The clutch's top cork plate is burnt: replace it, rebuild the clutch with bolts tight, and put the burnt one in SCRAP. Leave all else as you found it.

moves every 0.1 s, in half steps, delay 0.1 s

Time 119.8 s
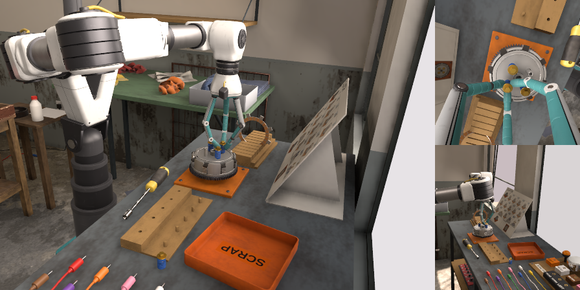C523 R507598472500600500419500559011t500489699i511506700m489506699e446523404

R499488504
R499484504
R498478503
R499466502
R499452502
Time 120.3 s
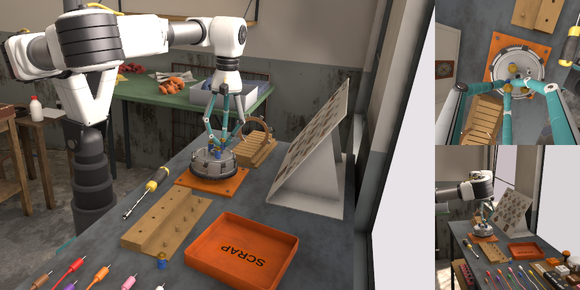C523 R507595472500600500419500559011t500489699i511506700m489506699e446522404

R498448496500514500500
R497454485500534500500e484472495
R493468464500568500500e468472483
R491480437500602500500e452478468
R487494419500628500500e447488461
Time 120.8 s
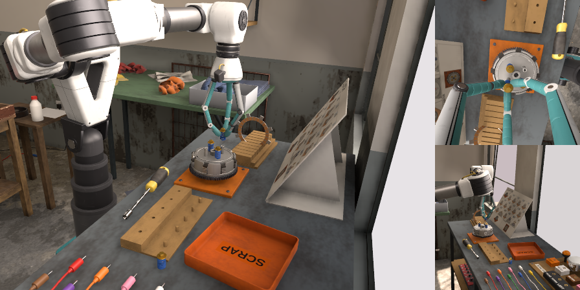C523 R507587468500600500434500575011t500489699i511506700m489506699e443517404

R487504409500640500500e439488458
R484520409500646500500t500510496i485490493m513493495
R486534413500648500500t500512495i484489492m515492494
R487548419499648502500t500513495i482488492m517491493e453510466
R489556423499648502500e456514469
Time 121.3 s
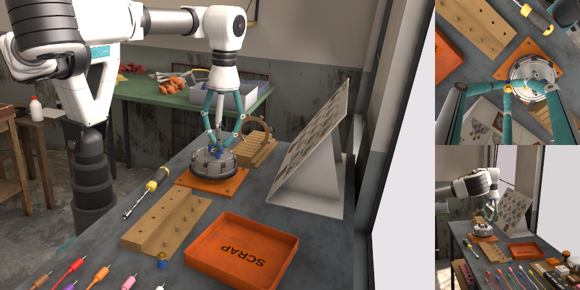C523 R505590450500600501525499597011t500489699i511506699m489506699e432515396

R489560426497648500500e462514473
R489562426498648499500e459520471
R489564426498648499500e462522473
R488564425498648499500e462526473
R490560431500636500500e467524477
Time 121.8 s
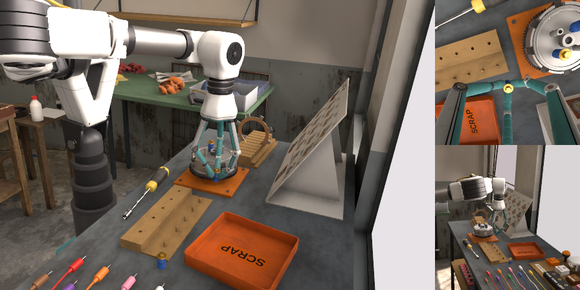C523 R503603434500600500596500529011t500489699i511506699m489506699e424518390

R491548443498614499500
R492540461498580499500
R495536481498546499500t500511497i485490494m514493495
R496528495t500509497i487491495m511494496
R500516500
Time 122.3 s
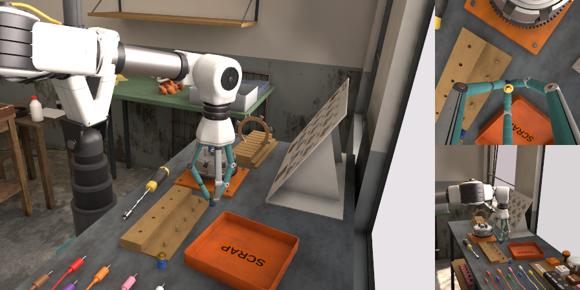C523 R501613424500600500594500466011t500489699i511506700m489506699e420522387

Rt500509497
hold
hold
hold
R498504503
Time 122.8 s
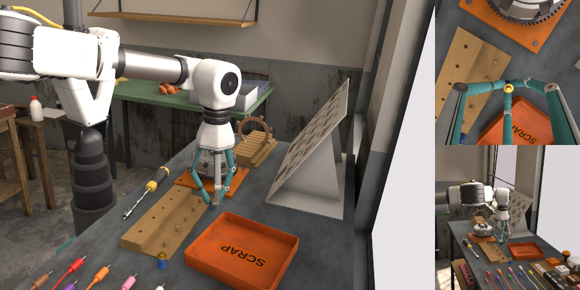C523 R502614424500600500593500464011t500489699i511506700m489506699e420523387

R498510503
R498516503
R499518502
hold
hold
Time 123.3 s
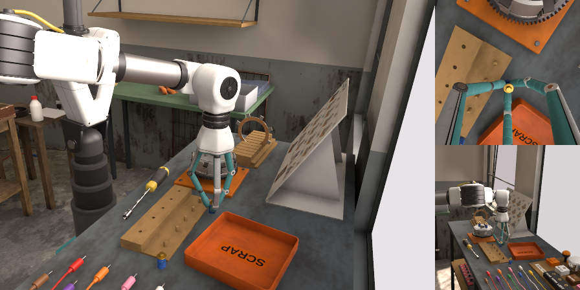C523 R501617424500600500593500464011t500489699i511506700m489506699e420524387

hold
hold
Rt500504498i493496497m505497498
Rt500499500i500500501m500500501
Ri501500500m499501500
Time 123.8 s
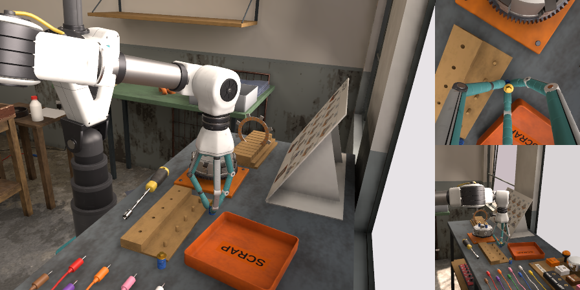C523 R501618424500600500593500464012t500488699i511506700m489506699e420525386

Rt500499500i501501500m499501500
Rt500498500i502501499m498501499
Rt500497500i502501500m498501500
R499498504t500495500i505503500m496502500
Rt500495500i504502500
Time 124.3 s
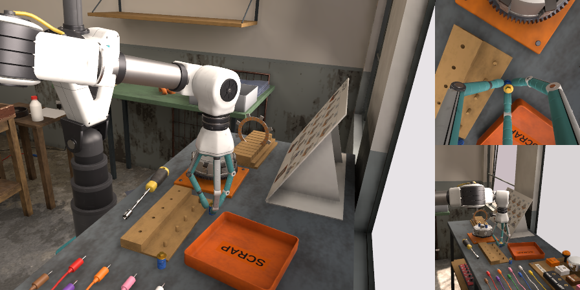C523 R501618424500600500593500464019t500484699i514508700m486508699e420525386

hold
hold
R499494502
R499486502
R499472502
R500454503e493480502
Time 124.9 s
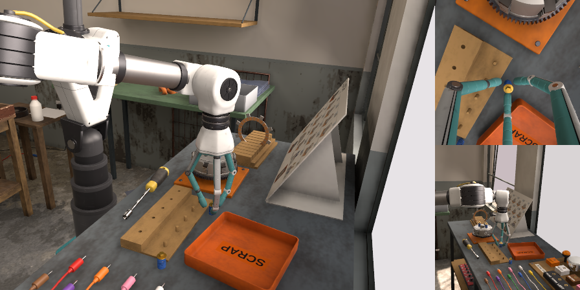C523 R501617424500600500593500465027t500480699i518510700m483510699e420524386

R500444513500512500500e498472506
R504442531500532500500e504466511
R505440559500562500500e517464518
R506434588500592500500e532454530
R508424607500614500500e538442539
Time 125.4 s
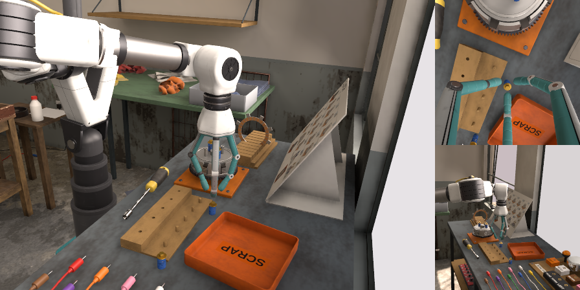C523 R502607429500600500584500446027t500480699i518510700m483510699e420519388

R508416617502628501500e544428551
R507420625500634500500e546428558
R509432629500636500500e549424568
R508458620500624500500e547440564
R507488596500604500500e540458553
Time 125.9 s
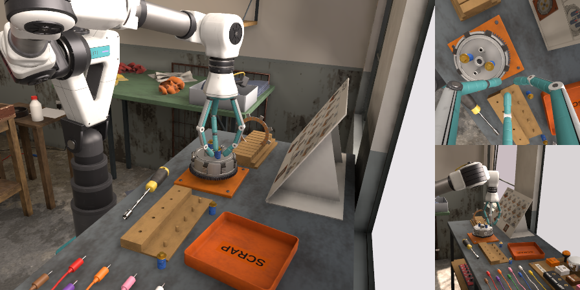C523 R504592453500600499513499401027t500480699i518510700m483510699e429505399

R503512565503574500500e530480536
R500524536503544500500e516496515
R501520516e509508502
R498512506500506500500e504508498
hold
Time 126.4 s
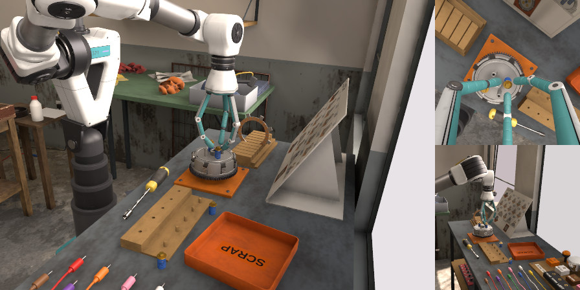C523 R504594463500600500471500404027t500480699i518510700m483510699e435499407

R499500502
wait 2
R500502503t500504501i494497500m505497500
R500508503t500510501i490495500m509495500
Rt500503499i495498498m504497498
Rt500508497i489494496m511494496
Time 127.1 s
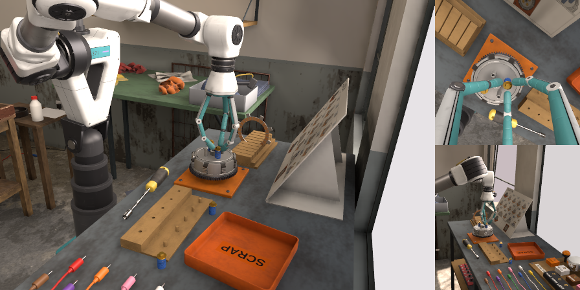C523 R504595463500600500471500404016t500485700i512507700m488507700e436500407

Rt500507498
Rt500507499i491495498m510495498
Rt500506498i490495497m511494497
R500502503500492500500t500506498i489494496m512493496
R500502503500450500500t500507497i488493495m514492495
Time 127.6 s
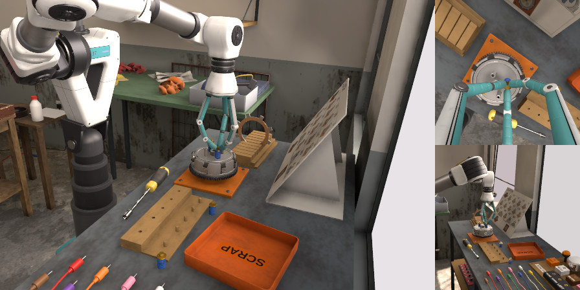C523 R504595463500600500471500404007t500491698i508505699m490505699e436500407

R500502503500402500500t500508497i486492494m515492494
R500502503500362500500t500509497i485491494m517491494e500536477
R500502503500344500500t500510496i484490493m518491493
R498502503500338500500
R499502502500338500500e505544481
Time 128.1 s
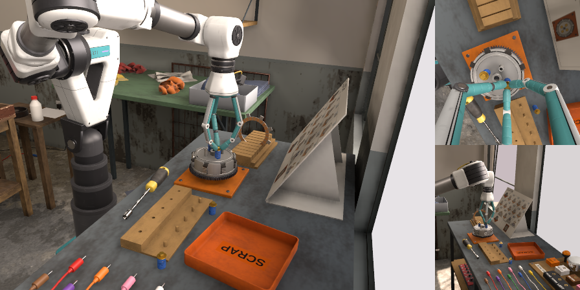C523 R504595463500600500543500410006t500491698i508505699m490504699e437505404

R499502502500338500500
R500502503500336500500e502538484
R500502503500336500500
R500502503502336501500e503534487
R500502503500336500500
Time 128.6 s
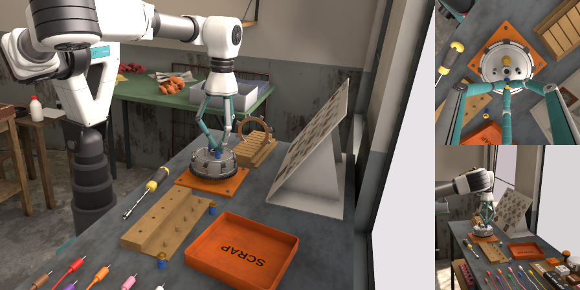C523 R504595463501600500600499499006t500491698i508504698m490503699e438512401

R499502502499336502500
R499502502500336500500e501534488
R500502503499336502500
R500502503499336502500
R500502503499336502500e505528494
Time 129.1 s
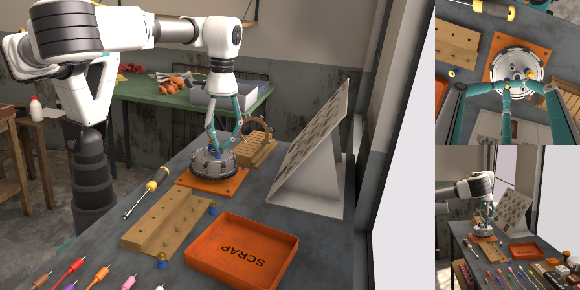C523 R504595463500600500544500590006t500490698i508504699m491503699e438518400

R500502503500336500500
R502502501500336500500
R502502501500336500500e501526493
R502502501498336499500
R500502503498338499500
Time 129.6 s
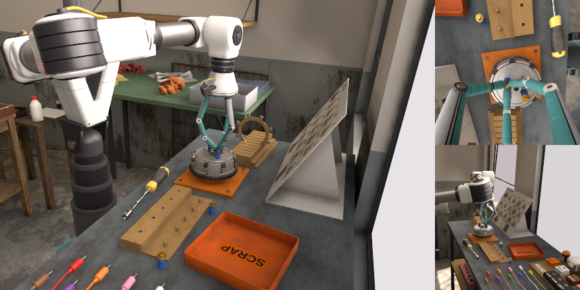C523 R504595463500600500439499579006t500491697i509504699m491504699e440524399

R500502503498338499500e501528493
R500502503500336500500
R500502503500336500500e501524496
R500502503500336500500
R500502503500344500500
